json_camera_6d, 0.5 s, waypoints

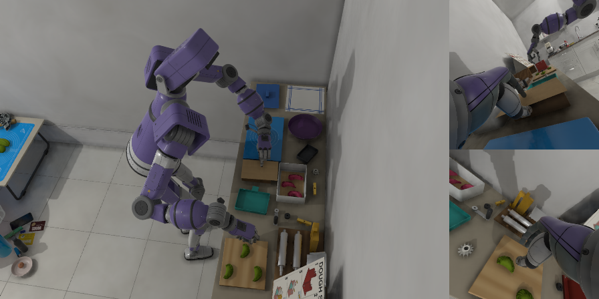R 85 357 1639, 5 63 77, 99 8 -13, 29, tips 15 25 125, 24 69 125, 6 69 125, -10 41 66. L 177 66 1974, -4 98 20, -5 -20 98, 13, tips 15 -27 124, 15 -66 126, 6 -44 75, -10 -40 66. Base. Camera 1631, -5 -63 -78
{"right": {"position": [0.085, 0.357, 1.639], "rotation": [0.141, -0.773, 0.619, 0.989, 0.077, -0.129], "gripper": 0.029, "thumb": [0.015, 0.025, 0.125], "index": [0.024, 0.069, 0.125], "middle": [0.006, 0.069, 0.125], "ring": [-0.010, 0.041, 0.066]}, "left": {"position": [0.177, 0.066, 1.974], "rotation": [-0.998, -0.025, -0.056, -0.050, -0.200, 0.979], "gripper": 0.013, "thumb": [0.015, -0.027, 0.124], "index": [0.015, -0.066, 0.126], "middle": [0.006, -0.044, 0.075], "ring": [-0.010, -0.040, 0.066]}, "base": [0.000, 0.000, 0.000]}

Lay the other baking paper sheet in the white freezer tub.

{"right": {"position": [0.085, 0.358, 1.640], "rotation": [0.142, -0.773, 0.619, 0.989, 0.078, -0.129], "gripper": 0.029, "thumb": [0.015, 0.025, 0.125], "index": [0.024, 0.069, 0.125], "middle": [0.006, 0.069, 0.125], "ring": [-0.010, 0.041, 0.065]}, "left": {"position": [0.177, 0.062, 1.975], "rotation": [-0.998, -0.033, -0.050, -0.043, -0.202, 0.979], "gripper": 0.005, "thumb": [0.015, -0.032, 0.124], "index": [0.015, -0.060, 0.126], "middle": [0.006, -0.044, 0.074], "ring": [-0.010, -0.040, 0.066]}, "base": [0.000, 0.000, 0.000]}
